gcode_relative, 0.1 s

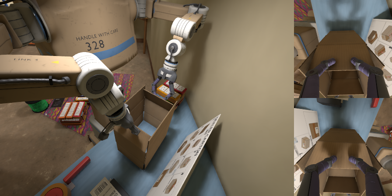R 362 -147 288, -2 30 -95, -100 -8 -1, 30, tips 0 -24 145, 0 23 146. L 346 86 288, 2 -30 -95, 100 8 0, 39, tips 0 29 146, 0 -27 146. Base. Camera 579 -340 741, -42 58 -70, 76 64 7

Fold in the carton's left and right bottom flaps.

T1 G91 G1 X0.3 Y11.3 Z-7.2 A-0.2 B-0.2 C0.5 S31.0
T1 M100 (thumb) 0.0 -1.2 0.8
T1 M100 (index) 0.0 -1.3 0.0
T2 G91 G1 X0.2 Y-11.0 Z-7.2 A0.2 B0.2 C0.8 S44.8
T2 M100 (thumb) 0.0 1.1 -0.2
